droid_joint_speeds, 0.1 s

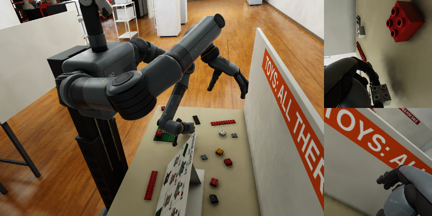R joints 94 42 -63 95 -114 91 -109, 537 50 1238, 0 0 -100, 100 0 0, 96, tips 17 -13 122, 29 106 123, 6 107 125, -18 107 121. L joints 49 46 -117 111 33 -106 114, 298 297 792, -43 65 -63, -87 -48 10, 14, tips 16 -25 107, 26 -67 109, 6 -44 69, -13 -40 61. Torso joints 767. Base. Camera 590 -631 1606, -36 76 -55, 92 37 -9

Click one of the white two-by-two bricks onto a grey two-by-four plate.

[0.00, 0.01, 0.00, 0.01, 0.00, 0.00, 0.00, 0.00, 0.000, 0.000, 0.000, 0.000, 0.000, 0.000, 0.000, 0.000, 0.000, 0.000, 0.000, 0.000, 0.13, 0.29, 0.15, 0.25, -0.20, 0.44, 0.16, 1.00, 0.000, 0.000, 0.000, 0.000, 0.000, 0.000, 0.000, 0.000, -0.014, 0.000, 0.000, 0.000, -0.001, 0.000, 0.000, 0.00]
